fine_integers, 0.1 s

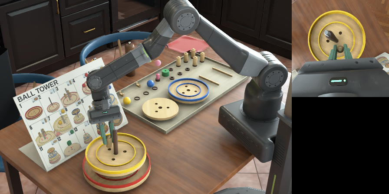R 155 614 121, -45 5 -89, 11 99 0, 21. Base. Camera -1066 1063 1152, 75 -37 -55, -44 -90 -1
15468,61445,12136,-1512,-26656,-371,2082,0,0,0

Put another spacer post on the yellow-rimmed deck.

15382,61465,11567,-1512,-26658,-370,17,2,3,1
